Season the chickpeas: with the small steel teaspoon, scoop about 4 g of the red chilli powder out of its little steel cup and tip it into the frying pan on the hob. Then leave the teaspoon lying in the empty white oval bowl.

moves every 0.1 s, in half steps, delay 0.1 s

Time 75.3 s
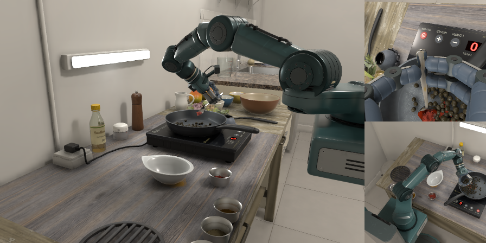C517 R533555503571562534500548412003t500489609i510507610m490507610e531500445

R487492523501476469500
R487494521499474468500i500496498m500495498
R486494517500472473500t500502499i500495497m500496498
R489494515500472473500t500502501
R488494511499470475500t500502500i500496498m500497499
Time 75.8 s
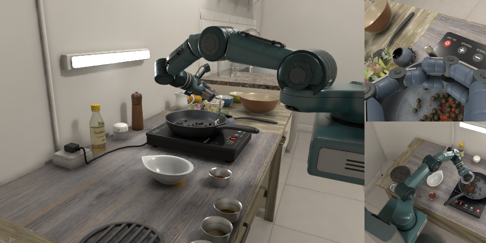C517 R529553510576539552535543417000t500494605i510503608m490502608e526507446

R488494513499470477500t500503500m500497499
R490494512501470477500t500503499i500496499m500496499e500504479
R493496510501472482500t500504498i500496498m500496498
R496498505501484490500t500504498i500495498m500495498
Rt500501500i500498499m500498499
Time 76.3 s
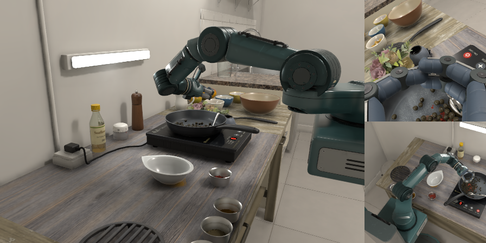C517 R525551513566524571563533430000t500495606i510501608m490501608e525507442

Rt500499502i500500501m500501501
R504500501499502502500
R503504503501508511500t500497501i500504500m500504500
R505506506502516521500t500492501i500510500m500510500
R506508508502520528500t500488502i500514500m500514500
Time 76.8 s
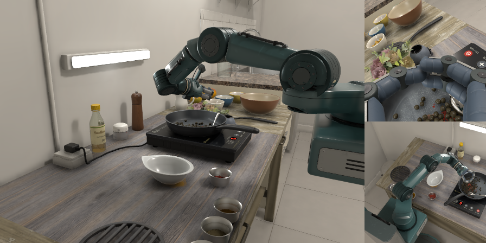C517 R525552513568527569559536428000t500493607i510503609m490503609e525507442

R506510508502522528500t500490501i500512501
R506510508502522528500
R508508509502522526500i500504500
R508508507502522526500
R506510506502522528500m500501500
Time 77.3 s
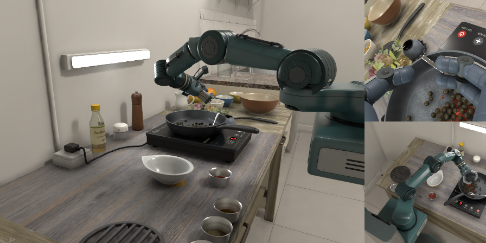C517 R526555515572543555533549419019t500482608i510516609m490516609e526509447

R506510506502520528500
R508508509502520528500
R508508509502522528500
R508508507502522528500
R506510506502520526500
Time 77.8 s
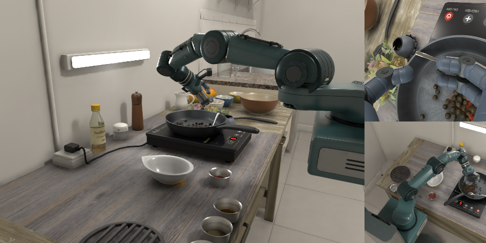C517 R527558516568560542503555417020t500482608i510517609m490517609e528509453

R508510507502520526500
R508510507502522528500e515506513
R508508507502522528500e515504513
R506508506502522528500
R508510509502522526500
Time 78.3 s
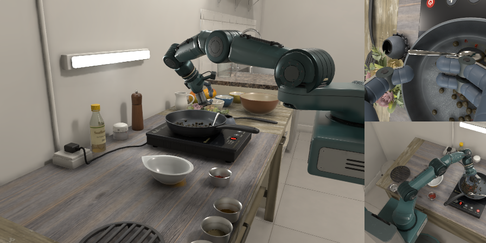C517 R528561518559575532474555420020t500482608i510517609m490517609e531509456

R508510507502520526500
R508508507502518526500
R505504504501512517500
hold
hold
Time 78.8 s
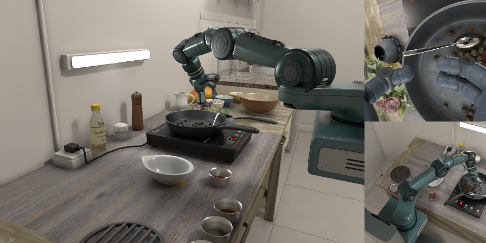C517 R529563519548584525452549427020t500482608i510517609m490517609e536507459

hold
hold
R504500499
R505500497
hold
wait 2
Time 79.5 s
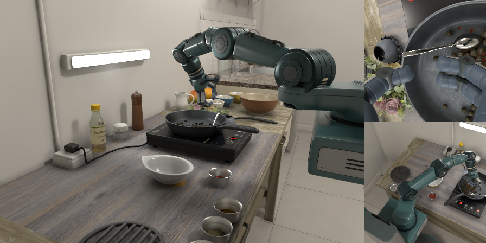C517 R529563519548584525452549427020t500482608i510517609m490517609e536507459

R504500499521540513500
R504500499545578524500
R502498501554594527500e497526497
R502498501552594527500
R502500501552594529500
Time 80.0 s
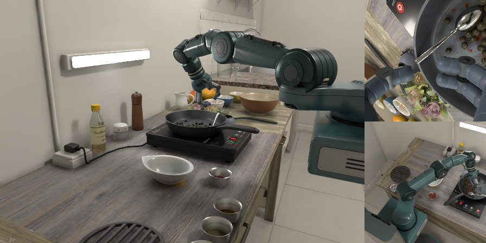C517 R529563519548584525418553479020t500482608i510517609m490517609e536509458

R504500499554596529500
R503498499554596527500e499524497
R502498501554594527500
R502500501554594527500
R502498501554596529500
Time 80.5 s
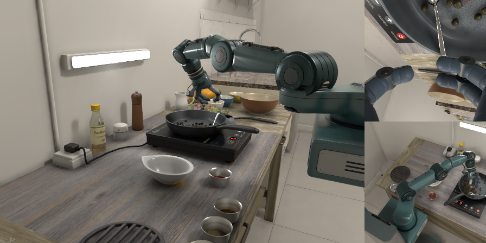C517 R529563519548584525431518570020t500482608i510517609m490517609e535515458

R504500501554596529500
R504500499552594529500e499506502
R503500499552594527500
R502500501554596527500e499498502
R504500501554596527500e499496502
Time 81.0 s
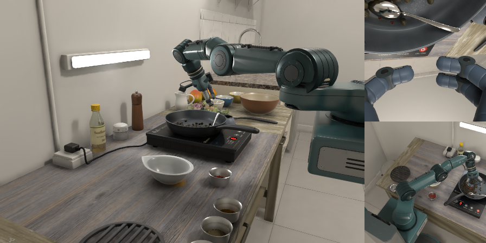C517 R529564519548584524512466593020t500482608i510517609m490517609e535518458

R502498501554594529500
R503498499554594529500e500498500
R503500499554594527500
R504498501554596527500
R502500501554596529500
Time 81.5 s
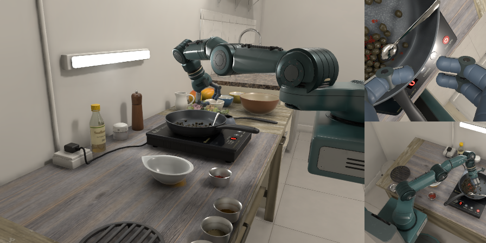C517 R529564519548584525581447526020t500482608i510517609m490517609e535518458

R502500501554596529500
R504504499551588526500
R503518503533556514500
R503536505515522505500
R504546508506504500500e498490499
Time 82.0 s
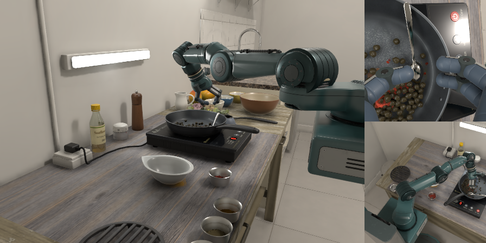C517 R529565519548584525581468451020t500482608i510517609m490517609e535522458

R505548506504500499500
R505546506503500499500
R503542505503500499500
R503526505503500499500
hold
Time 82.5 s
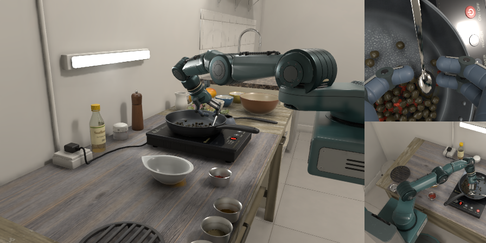C517 R530578521550582528579470447020t500482608i510517609m490517609e535525459

R503500499
hold
R504502501
R510512509499498502500
R517524518497498501500
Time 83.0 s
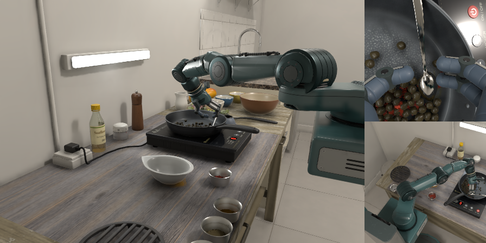C517 R530579521550582528580470448020t500482608i510517609m490517609e535525459

R520526517
R517524512
R515518507
R511512504
R508508502
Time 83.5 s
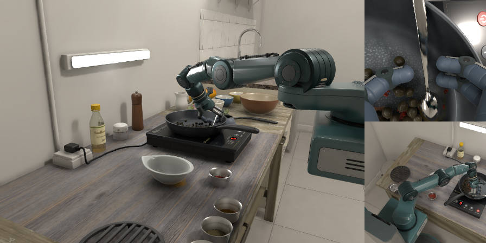C517 R534585525549583528580470448020t500482608i510517609m490517609e537528461

R506506502
hold
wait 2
R501498498
R501496498
hold
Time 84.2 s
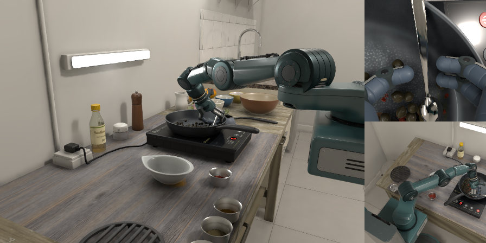C517 R534586525549583528580470448020t500482608i510517609m490517609e538529462

hold
Rt500505500i500496500m500496500
R502498501t500506500i500495500m500495500
Ri500495500m500495500
Rt500504500i500495500m500495500
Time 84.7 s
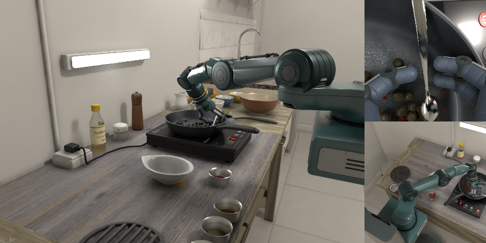C517 R534586525549583528580470448013t500486608i510514609m490513609e537529462

Rt500503500i500495500m500495500
Rt500503500i500495500m500495500
Rt500503500i500495500m500495500
Rt500504500i500495500m500495500
Rt500500499i500499500m500499500
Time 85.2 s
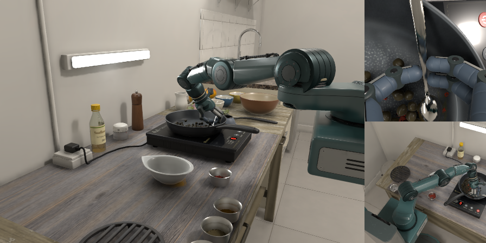C517 R534586525549583528580470448003t500490609i510507609m490508610e537529462

Rt500502497i500498498m500498498
Rt500504496i500497497m500497497
Rt500506496i500496497m500495497
Rt500504498i500497499m500497498
Rt500502499i500498499m500498499
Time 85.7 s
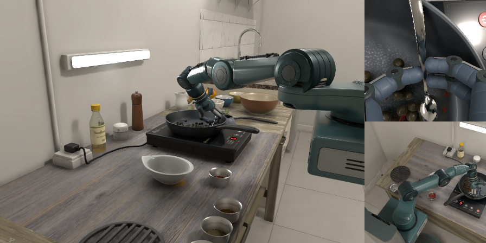C517 R534586525549583528580470449001t500491607i510506608m490507609e537529462

hold
Ri500498499
hold
hold
hold
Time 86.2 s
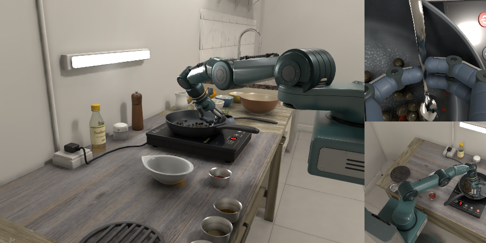C517 R534586525549583528580470449001t500491607i510506608m490507609e537529462

hold
hold
hold
hold
R503494499
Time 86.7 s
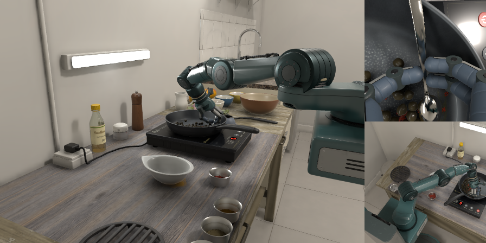C517 R534586525549583528580470449001t500491607i510506608m490507609e537529462

R503488499
R503482499
R504480501t500503499i500497498m500497498
R504476501i500496498m500496498
R502476501
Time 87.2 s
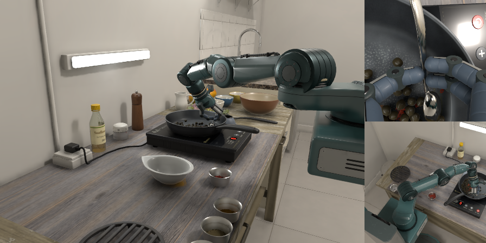C517 R534582525549583528580470449000t500492607i510506609m490506609e537527461

R503482499t500503499i500495497m500495497
R503492499i500495497
Rt500502500
Rt500500502i500497498m500497498
R503496499499498502500
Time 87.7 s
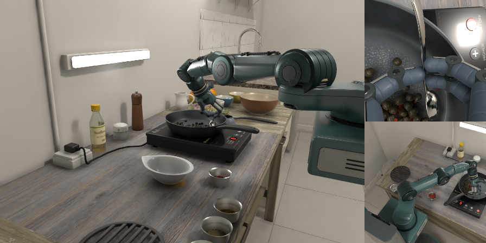C517 R534579525549583528580470449000t500492606i510506609m490506609e537525461

R501476496498494508500
R497456489494488513500e510478480
R491448481490480518500t500502499i500496497
R488452471487476521500t500502500
R481466461486472519500
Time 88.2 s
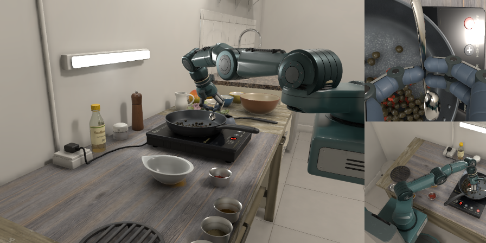C517 R532571522537589528588476459000t500492607i510506609m490506609e540521457

R471480451486468517500
R463488443486466512500t500501500
R461490438486466510500
R458494433489466509500
R455496430489466509500
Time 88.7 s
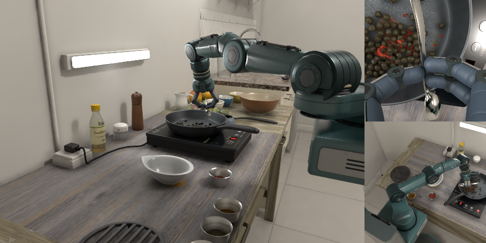C517 R524567509519595525598484487000t500492608i510506609m490506609e542514445

R454496425487464507500e500494454
R454496425487464507500e499496456
R453498423490464505500e497500455
R455500423490464505500
R455504421491464503500
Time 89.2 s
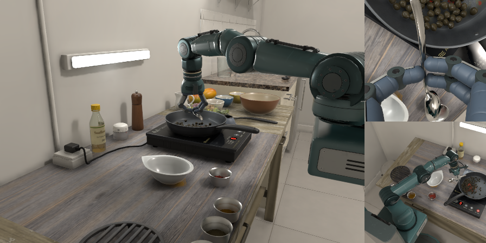C517 R509566487504598519597491524000t500492607i510506609m490506609e543512432

R456508419491464503500
R454512417491462503500
R456514417491462503500
R455518415491462501500e490508459
R454520412491464501500e485516462
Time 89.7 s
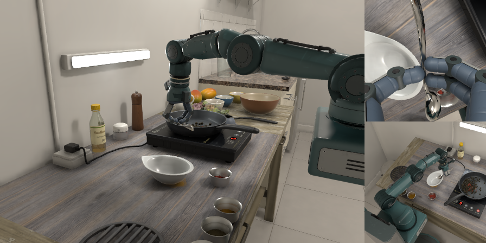C517 R496569464496599511583497556000t500492607i510506609m490506609e541512421

R452522410492464500500
R451524409494462500500
R449526409496464499500
R448524411497466497500
R451524416497468497500
